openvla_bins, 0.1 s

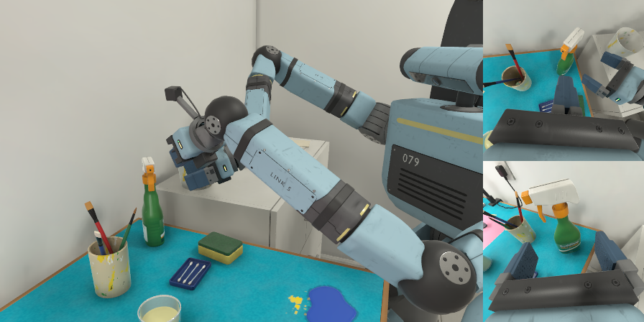R -129 34 900, -93 36 -6, -18 -31 93, 94. L -130 -9 737, -60 37 71, 68 -23 70, 0. Camera 491, 0 -95 -31

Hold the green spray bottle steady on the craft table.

128 134 130 128 128 128 255 128 134 130 128 128 128 0
